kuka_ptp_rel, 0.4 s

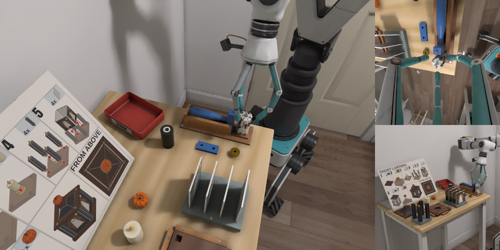R joints 93 37 -85 141 71 -90 -68, 476 -2 88, 29 14 -95, -95 17 -26, 53, tips 0 -33 200, 29 17 200, -28 16 199. Torso joints 253. Base. Camera 934 174 598, -49 -41 -77, -64 77 0

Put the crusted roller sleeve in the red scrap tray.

PTP_REL {A1 -1.06, A2 0.11, A3 -1.43, A4 -0.04, A5 -2.14, A6 0.66, A7 0.05}
